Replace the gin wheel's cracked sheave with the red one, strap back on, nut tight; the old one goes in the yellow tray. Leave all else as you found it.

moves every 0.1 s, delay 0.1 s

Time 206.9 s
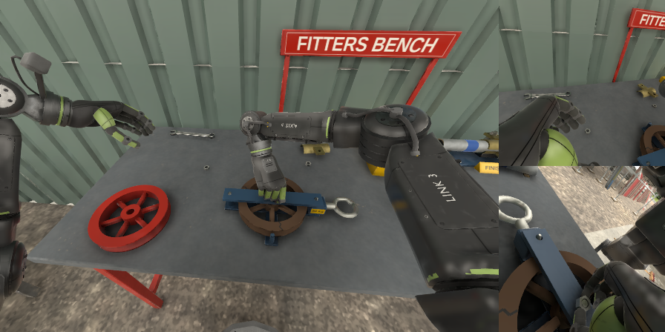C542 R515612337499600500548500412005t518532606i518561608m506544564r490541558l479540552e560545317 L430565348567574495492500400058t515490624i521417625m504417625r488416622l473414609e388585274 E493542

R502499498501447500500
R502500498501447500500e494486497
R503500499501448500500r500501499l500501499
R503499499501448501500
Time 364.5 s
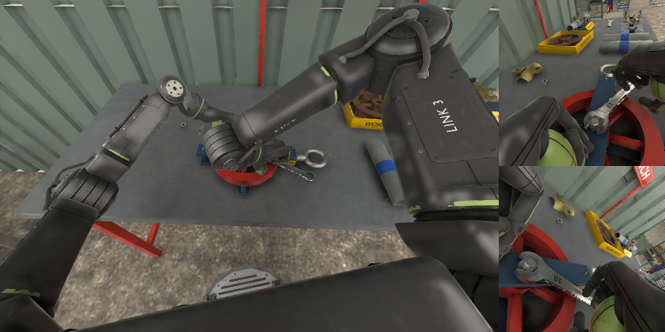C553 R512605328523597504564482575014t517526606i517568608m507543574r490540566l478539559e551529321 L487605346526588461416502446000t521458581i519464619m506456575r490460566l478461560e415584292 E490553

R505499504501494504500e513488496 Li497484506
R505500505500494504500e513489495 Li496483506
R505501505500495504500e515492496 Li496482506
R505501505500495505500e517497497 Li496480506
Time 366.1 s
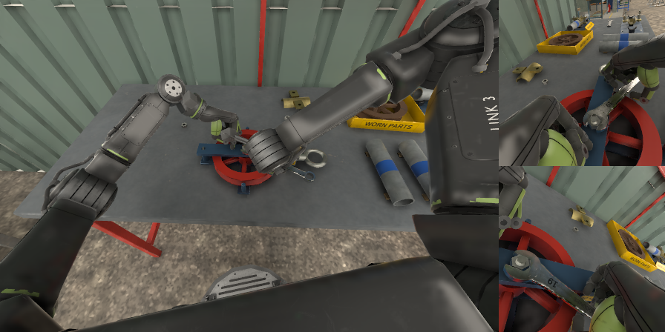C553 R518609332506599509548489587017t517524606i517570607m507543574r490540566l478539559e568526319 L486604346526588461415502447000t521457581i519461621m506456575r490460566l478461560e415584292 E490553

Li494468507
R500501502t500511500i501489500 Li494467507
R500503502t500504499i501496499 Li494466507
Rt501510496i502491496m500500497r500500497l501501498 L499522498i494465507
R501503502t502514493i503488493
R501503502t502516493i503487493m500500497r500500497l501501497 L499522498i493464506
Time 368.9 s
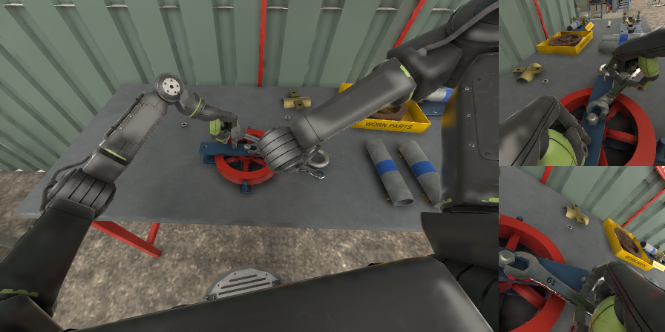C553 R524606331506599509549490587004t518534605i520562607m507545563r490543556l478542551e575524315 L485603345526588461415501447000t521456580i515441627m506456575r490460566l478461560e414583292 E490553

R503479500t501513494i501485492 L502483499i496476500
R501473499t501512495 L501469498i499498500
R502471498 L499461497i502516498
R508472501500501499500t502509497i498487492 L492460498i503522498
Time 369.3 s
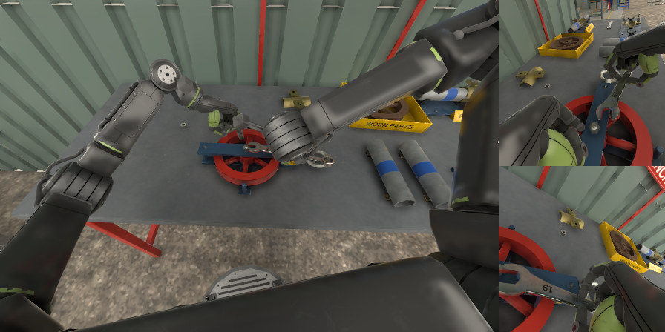C553 R525597330505599508549490587003t517535604i523562609m507545563r490543556l478542551e578519311 L485594344525588460416500446000t521456580i513427629m506456575r490460566l478461560e414580292 E490553

R515475507500504499500t503506499i497490493r500500501e517488486 L483462499i503517497
R526480514499507498500t503503500i497493495m500499501r500499501l501499501e522492484 L470473501i501508498
R535483520498509496500t502500501i500496496m500499503r500499503l501499502 L459483502i501505499
R540485522497510496500m500499504r500499503l501499503 L454490501i501504499
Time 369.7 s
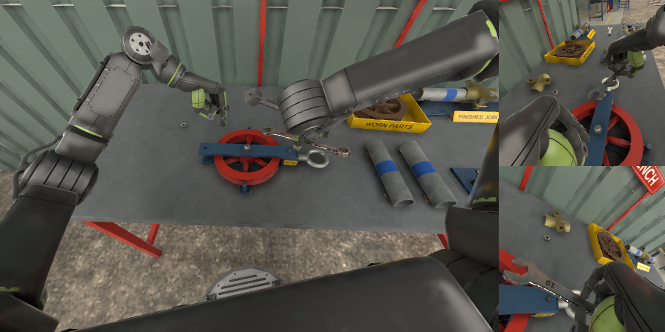C553 R534588335509599507555490583004t518534606i518562609m507545563r490543557l478541551e586515305 L476581345525588460416500446000t521456580i517448626m506456575r490460566l478461560e411573294 E490553

R542486522498510496500m500500504r500499503 L453491501
R543488522499509496500t500503499m500500503r500499502l500499502 L460493500i500502499
R544491523500507497500t500506497i501495498 L470494500e488491495
R545494523501504499500 L484497499
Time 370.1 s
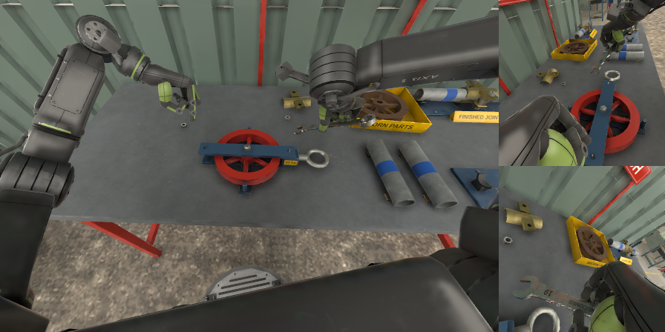C553 R555582347515599502566488574002t519534606i519558605m507544568r490541560l478540555e600518297 L457578345525588460416500446000t521456580i517452624m506456575r490460566l478461560e402569290 E490553

R545497523502502501500t500505497i500498500e527513480 L495499499i500502500
R543499522502501502500t499499501i499501503m499499506r500499506l501499505e525518482
R527499513t499500500i499499501m500499505r500499505l501500504e516515490
Rt499497502i499501502m500500504 L500499499i500499500
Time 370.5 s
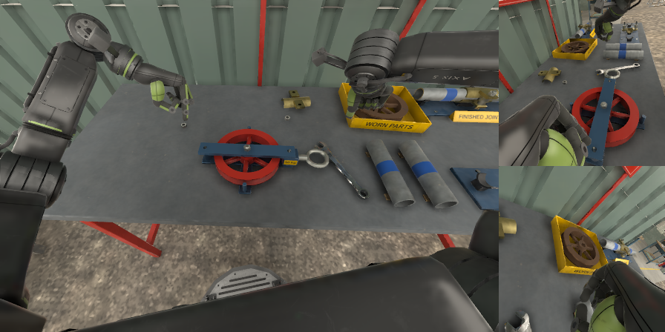C553 R572582355514599503568489573000t518537605i518558607m506543573r490540565l479539558e610525289 L455578345525588460416500446000t521456580i517454624m506456575r490460566l478461560e401568290 E490553

Rm500501502r500500502l500500501
R498498498500500500500t500496501i500504501r500500501
R499504495500502500500t499489502i498512500
R500512489501506500500t499490501
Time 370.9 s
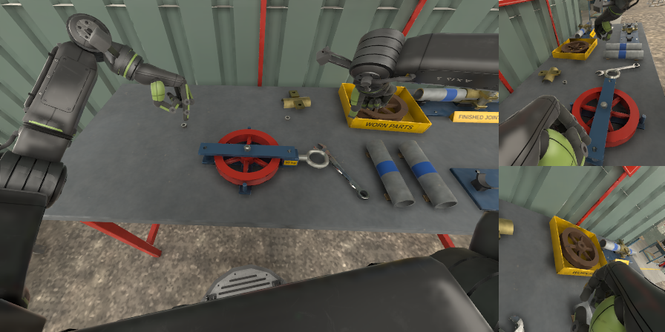C553 R573582355514599503568488572006t518532606i518562608m506544574r490540566l478539559e611526289 L456578345525588460416500446000t521456580i517452624m506456575r490460566l478461560e401568290 E490553

R499517484502509501500t500491502i499508500
R498518483502509501500t500496500
R498519483501509500500t500498499
R498519483501509500500
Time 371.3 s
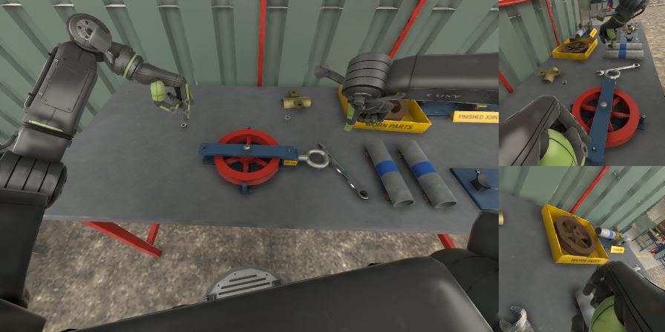C553 R572590349513599504576488564018t517524608i517570608m506544574r490540566l478539559e610527291 L456578345525588460416500446000t521456580i517452624m506456575r490460566l478461560e401568290 E490553

R498519483502510501500
R498520483502510501500
R498519483501509501500
R498519483501509501500
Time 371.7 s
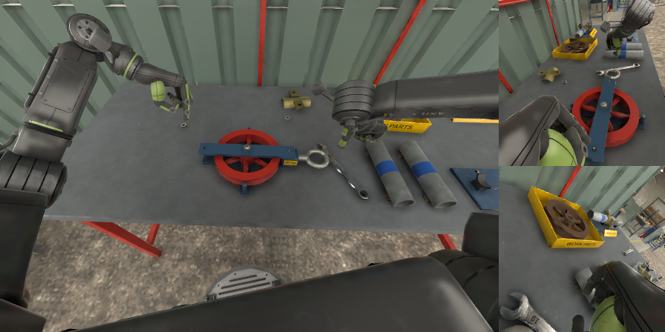C553 R571600342512599505585487550018t517524606i517570608m506544574r490540566l478539559e609531294 L456578345525588460416500446000t521456580i517452624m506456575r490460566l478461560e401568290 E490553

R499518483501509501500
R499517484501508500500
R498512489501506500500
R499504495
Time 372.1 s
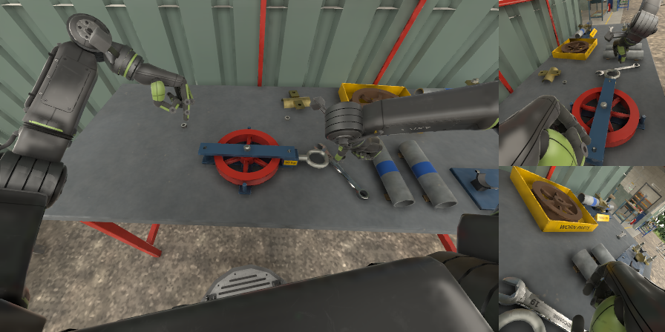C553 R571607336512599505590487541018t517524606i517570608m506544574r490540566l478539559e608533296 L456578345525588460416500446000t521456580i517452624m506456575r490460566l478461560e401568290 E490553

hold
hold
hold
R499499499
R499502499
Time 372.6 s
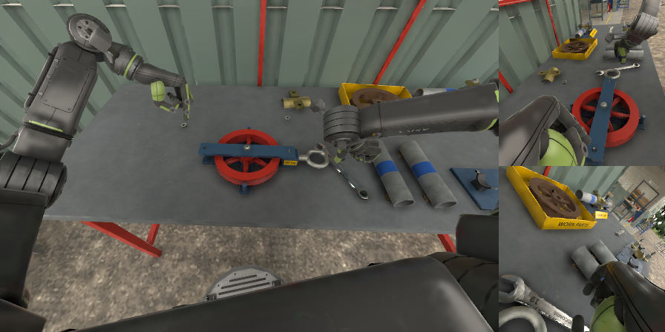C553 R571607335512599505591487539018t517524606i517570608m506544574r490540566l478539559e608534297 L456578345525588460416500446000t521456580i517452624m506456575r490460566l478461560e401568290 E490553

R498510498e496501505
R497517498e494503508
R497519499e493506509
R498518499500501500500
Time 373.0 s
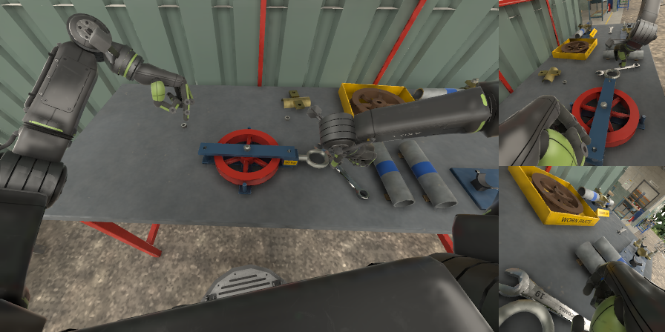C553 R570614335512599505591487540018t517524606i517570608m506544574r490540566l478539559e605535299 L456578345525588460416500446000t521456580i517452624m506456575r490460566l478461560e401568290 E490553

R499516498
R500513499
R500510499
R499507499
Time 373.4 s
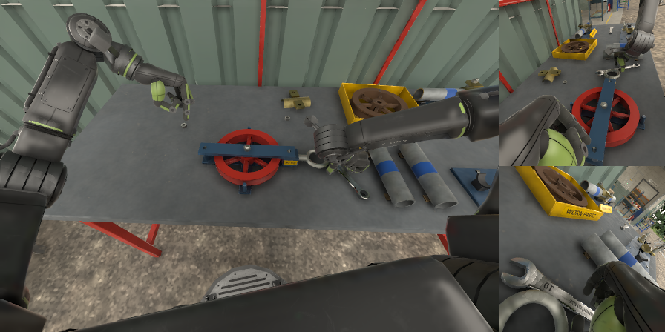C553 R570620335512599505591488539018t517524606i517570608m506544574r490540566l478539559e604538301 L456578345525588460416500446000t521456580i517452624m506456575r490460566l478461560e401568290 E490553

R499504499
R500503499
hold
hold
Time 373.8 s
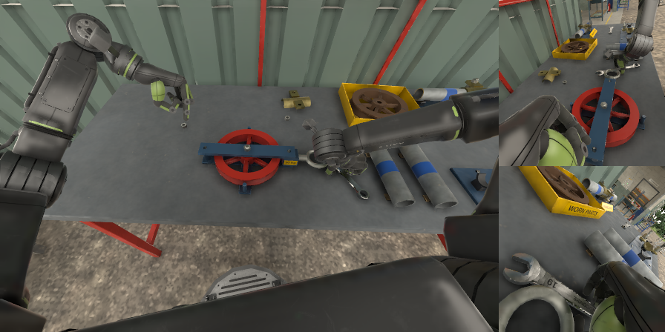C553 R570622335511599505591488539018t517524606i517570608m506544574r490540566l478539559e604539302 L456578345525588460416500446000t521456580i517452624m506456575r490460566l478461560e401568290 E490553

R500500499
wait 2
R500502499t501508501i501491500
R500504499t500512501i501488500e501505501
R500504499i501489500e501508501
Ri500501499e502509500
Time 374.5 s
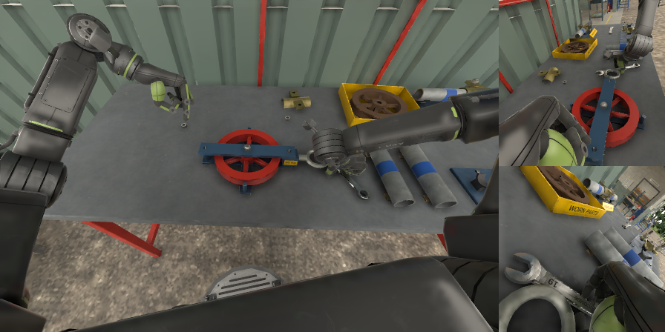C553 R570623335511599505591488539009t517530606i518563608m506544574r490540566l478539559e604540302 L456578346525588460416500446000t521456580i517452624m506456575r490460566l478461560e401568290 E490553

Rt501497499i501496497m500500499
Rt501503496i502488493m500500497r500500497l501501498
Rt502509494i504482490
Rt502513495i503484491m500500497r500500497l501500497 L500498499
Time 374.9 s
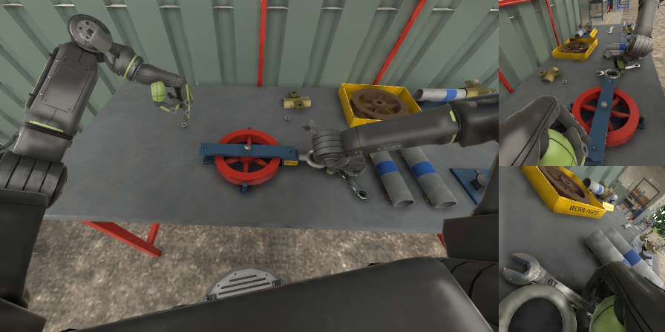C553 R570623335511599505591488539006t517531604i518560607m506544572r490540565l479539558e605542302 L456578346525588460416500446000t521456580i517452624m506456575r490460566l478461560e401569290 E490553

Rt502515494i504482491m500500497r500500497l500500498
Rm500500497l500500498
Rm500500497r500500497l500500498
Rt502513494m500500497r500500497l501501498
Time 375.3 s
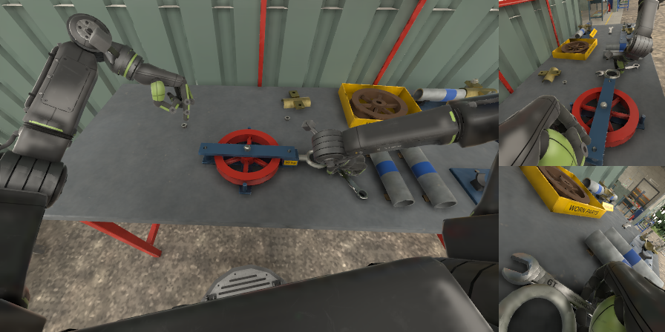C553 R570623335511599505591488539004t517533605i518561608m506544569r490540562l479540556e605542302 L456578346525588460416500446000t521456580i517452624m506456575r490460566l478461560e401568290 E490553

hold
Rt502512494i504482490m500500497r500501497l500501498
R501501499
R501499499t501511495m500500497l500500498
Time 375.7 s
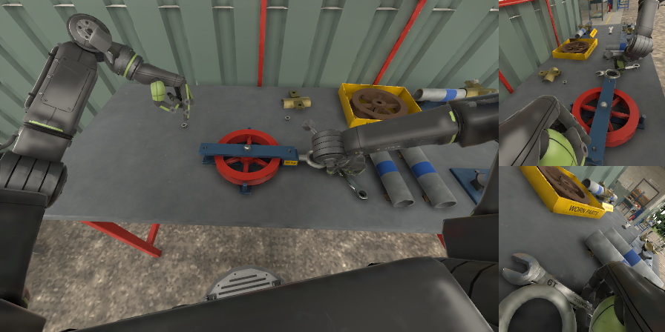C553 R570623335511599505591487539004t518533605i518561608m506544565r490541558l478541553e605542302 L456578346525588460416500446000t521456580i517452624m506456575r490460566l478461560e401568290 E490553

R501495499i503483491m500501498r500501499l500501498
R501492498
R500488499t501511494i503484490r500501499
R499486499t501510494r499501499
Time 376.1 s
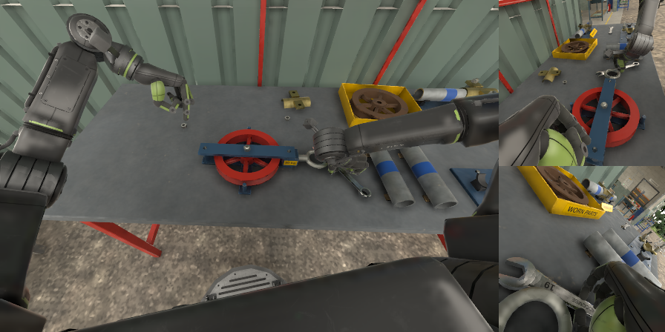C553 R570620335511599505591488539005t518533606i520560609m506545563r490542557l478542551e605541301 L456578345525588460416500446000t521456580i517452624m506456575r490460566l478461560e401568289 E490553

R499489498t501509495i501486491r499501499
Rt501508495
Rr500501500
Rt501507495
